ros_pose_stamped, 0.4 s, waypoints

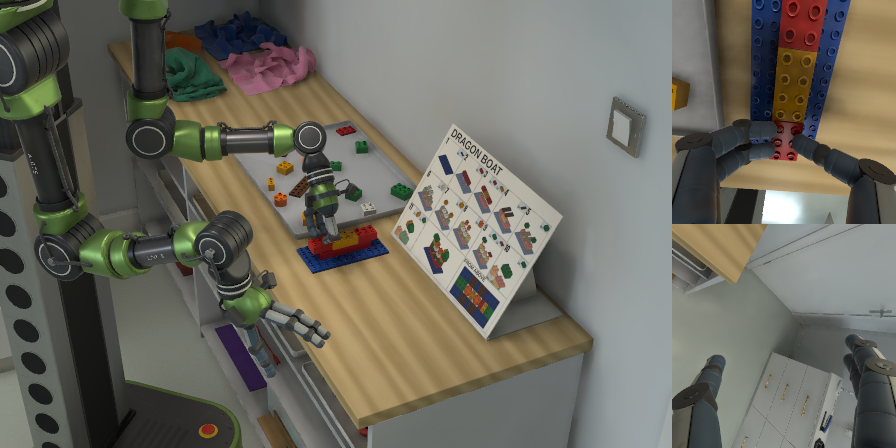R 560 -269 973, 75 -7 -66, 66 -5 75, 126, tips 0 -75 146, 12 74 147, -12 74 147. L 409 285 807, -1 -1 -100, 71 -70 0, 15, tips 0 16 129, 12 -15 130, -12 -16 130. Base. Camera 1057 -1452 2106, -28 78 -56, 94 33 0
right_pose: {position: {x: 0.5597, y: -0.2685, z: 0.9735}, orientation: {x: 0.670, y: 0.618, z: 0.277, w: 0.304}}
right_gripper: {position: 0.1261}
right_thumb: {thumb_x: 0.0000, thumb_y: -0.0749, thumb_z: 0.1456}
right_index: {index_x: 0.0115, index_y: 0.0737, index_z: 0.1467}
right_middle: {middle_x: -0.0115, middle_y: 0.0737, middle_z: 0.1467}
left_pose: {position: {x: 0.4090, y: 0.2847, z: 0.8068}, orientation: {x: 0.923, y: 0.385, z: -0.006, w: 0.005}}
left_gripper: {position: 0.0146}
left_thumb: {thumb_x: 0.0000, thumb_y: 0.0163, thumb_z: 0.1290}
left_index: {index_x: 0.0115, index_y: -0.0153, index_z: 0.1298}
left_middle: {middle_x: -0.0115, middle_y: -0.0156, middle_z: 0.1304}
base: {forward: 0.0000, left: 0.0000, turn_left: 0.000}

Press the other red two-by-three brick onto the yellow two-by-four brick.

right_pose: {position: {x: 0.5606, y: -0.2677, z: 0.9730}, orientation: {x: 0.670, y: 0.618, z: 0.276, w: 0.305}}
right_index: {index_x: 0.0115, index_y: 0.0736, index_z: 0.1468}
right_middle: {middle_x: -0.0115, middle_y: 0.0736, middle_z: 0.1467}
left_pose: {position: {x: 0.4051, y: 0.2838, z: 0.7937}, orientation: {x: 0.923, y: 0.385, z: -0.016, w: 0.001}}
left_gripper: {position: 0.0000}
left_thumb: {thumb_x: 0.0000, thumb_y: 0.0108, thumb_z: 0.1260}
left_index: {index_x: 0.0115, index_y: -0.0120, index_z: 0.1287}
left_middle: {middle_x: -0.0115, middle_y: -0.0108, middle_z: 0.1287}
base: {forward: 0.0000, left: -0.0001, turn_left: 0.000}
